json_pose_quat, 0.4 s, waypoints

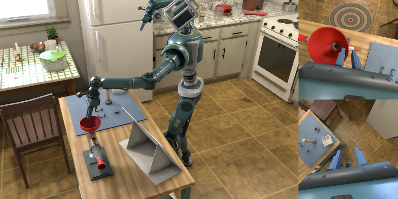R 437 -235 463, 42 6 -91, 15 -99 0, 40. L 426 737 260, 19 28 -94, 63 -77 -10, 20. Base. Camera -336 1920 1248, 26 -80 -54, -95 -31 0
{"right": {"position": [0.437, -0.235, 0.463], "rotation": [0.017, -0.974, -0.072, -0.216], "gripper": 0.040}, "left": {"position": [0.426, 0.737, 0.260], "rotation": [0.100, -0.931, -0.322, -0.139], "gripper": 0.020}, "base": [0.000, 0.000, 0.000]}

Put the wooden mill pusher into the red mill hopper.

{"right": {"position": [0.437, -0.235, 0.464]}, "left": {"position": [0.433, 0.657, 0.302], "rotation": [0.108, -0.953, -0.239, -0.153]}}
